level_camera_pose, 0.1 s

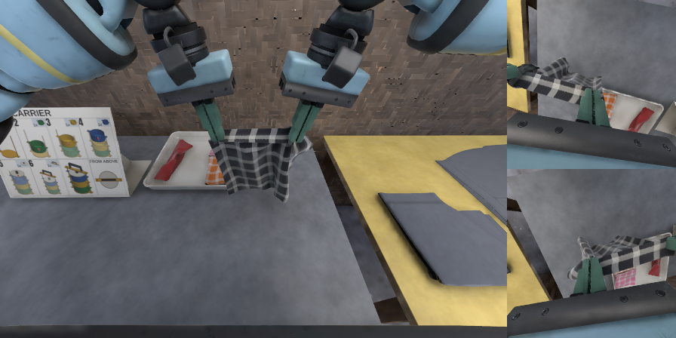R 82 183 270, -18 98 0, -98 -18 -1, 2. L -69 182 272, 18 98 0, -98 18 1, 2. Base. Head 0 46. Camera 1306, 0 72 70, 100 0 0
R520546317482598500402482499002 L483545318518598500402518501002 B500500500 E500500

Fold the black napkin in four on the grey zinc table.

R521546318483598500402483499000 L482546318518598500402518500000
